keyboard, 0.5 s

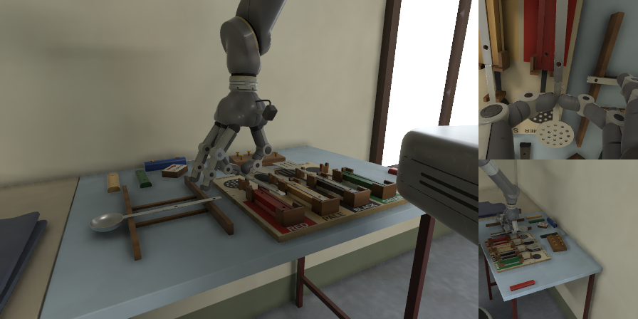R -2 182 570, -6 100 -4, -86 -7 -51, 2, tips 0 -15 159, 30 95 176, 0 10 161, -30 95 176. Camera 248, -1 26 97, 100 2 0

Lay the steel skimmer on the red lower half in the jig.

> d19 f10 w4 e4 x2
